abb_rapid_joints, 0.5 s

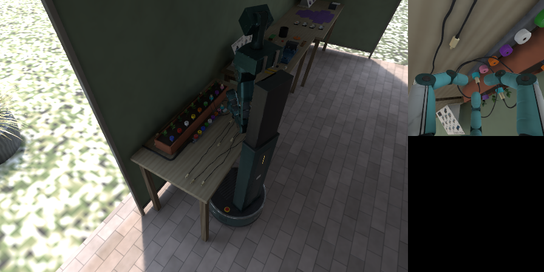R joints 23 -21 133 -22 -106 -46, 308 -123 933, 56 -12 -82, 78 41 47, 33, tips 0 -25 136, 22 12 137, -22 13 136. Torso joints 787. Base. Camera -680 911 2154, 53 -43 -73, -63 -77 -1
MoveAbsJ [23.4,-20.8,132.8,-21.5,-106.2,-46.1], vmax, fine, tool0;
g_MoveTo 33.4;
Set_thumb [0.0,-24.9,136.4];
Set_index [21.6,12.5,136.7];
Set_middle [-21.8,12.6,136.3];
Set_torso [786.9];
Set_base [0.0,0.0,0.0];

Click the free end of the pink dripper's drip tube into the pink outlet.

MoveAbsJ [23.5,-20.5,134.2,-21.7,-107.8,-46.8], vmax, fine, tool0;
g_MoveTo 33.8;
Set_thumb [0.0,-25.4,136.8];
Set_index [21.4,12.2,137.0];
Set_middle [-21.9,12.9,136.4];
Set_torso [762.1];
